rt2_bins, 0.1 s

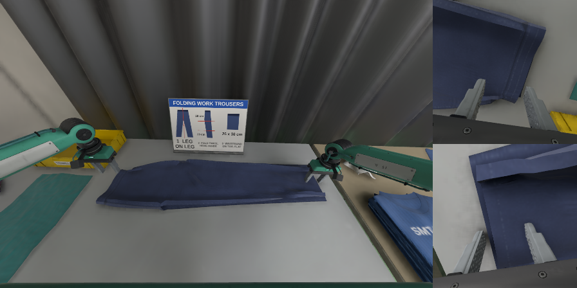R 551 -475 18, -1 5 -100, 4 100 5, 55. L 523 453 132, 0 0 -100, -1 100 0, 54. Base. Head 0 42. Camera 138 0 629, 74 0 -67, 0 -100 0

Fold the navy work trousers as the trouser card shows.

0 128 128 127 128 128 128 128 128 128 128 128 128 128 130 128 128 128 128 128
